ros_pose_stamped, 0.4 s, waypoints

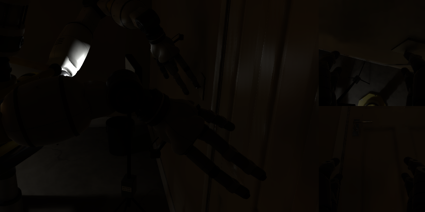R 1027 -158 1324, 69 47 -56, -56 83 0, 202, tips 29 -117 235, 29 117 235, -29 117 235, -29 -117 234. L 522 673 1147, 37 35 -86, 74 -67 4, 202, tips 30 117 234, 29 -117 235, -29 -116 234, -29 117 235. Camera 1242 -1074 1892, -39 82 -43, 90 44 3
right_pose: {position: {x: 1.0268, y: -0.1584, z: 1.3239}, orientation: {x: -0.261, y: 0.843, z: 0.138, w: 0.450}}
right_gripper: {position: 0.2017}
right_thumb: {thumb_x: 0.0295, thumb_y: -0.1168, thumb_z: 0.2345}
right_index: {index_x: 0.0295, index_y: 0.1165, index_z: 0.2346}
right_middle: {middle_x: -0.0295, middle_y: 0.1169, middle_z: 0.2348}
right_ring: {ring_x: -0.0295, ring_y: -0.1168, ring_z: 0.2343}
left_pose: {position: {x: 0.5223, y: 0.6732, z: 1.1465}, orientation: {x: -0.880, y: -0.397, z: -0.246, w: 0.086}}
left_gripper: {position: 0.2017}
left_thumb: {thumb_x: 0.0295, thumb_y: 0.1172, thumb_z: 0.2344}
left_index: {index_x: 0.0295, index_y: -0.1168, index_z: 0.2345}
left_middle: {middle_x: -0.0295, middle_y: -0.1165, middle_z: 0.2345}
left_ring: {ring_x: -0.0295, ring_y: 0.1168, ring_z: 0.2345}

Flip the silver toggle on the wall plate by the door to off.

right_pose: {position: {x: 1.0270, y: -0.1577, z: 1.3237}, orientation: {x: -0.263, y: 0.842, z: 0.139, w: 0.450}}
right_thumb: {thumb_x: 0.0295, thumb_y: -0.1166, thumb_z: 0.2347}
right_index: {index_x: 0.0295, index_y: 0.1163, index_z: 0.2347}
right_middle: {middle_x: -0.0295, middle_y: 0.1166, middle_z: 0.2351}
right_ring: {ring_x: -0.0295, ring_y: -0.1160, ring_z: 0.2340}
left_pose: {position: {x: 0.5093, y: 0.6648, z: 1.1704}, orientation: {x: -0.880, y: -0.397, z: -0.244, w: 0.087}}
left_thumb: {thumb_x: 0.0295, thumb_y: 0.1169, thumb_z: 0.2345}
left_index: {index_x: 0.0295, index_y: -0.1169, index_z: 0.2345}
left_middle: {middle_x: -0.0295, middle_y: -0.1169, middle_z: 0.2352}
left_ring: {ring_x: -0.0295, ring_y: 0.1169, ring_z: 0.2345}
